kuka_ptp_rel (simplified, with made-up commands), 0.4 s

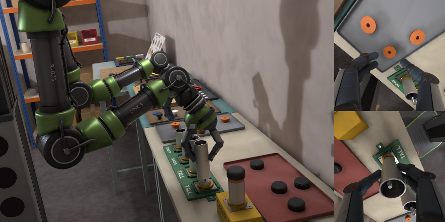R joints -12 -11 122 -27 -83 -138, 424 -199 953, -3 1 -100, -83 56 3, 30, tips 0 -23 144, 12 24 146, -12 25 146. L joints 8 0 105 33 -84 123, 499 223 922, -2 2 -100, 62 -79 -2, 48, tips 0 33 146, 12 -32 146, -12 -32 146. Torso joints 729. Base. Camera 68 -1099 1439, 27 91 -33, 94 -31 -10

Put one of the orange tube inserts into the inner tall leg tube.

R: PTP_REL {A1 -0.05, A2 -0.05, A3 -0.19, A4 -0.04, A5 0.19, A6 0.15}
R: GRIP(15.7)
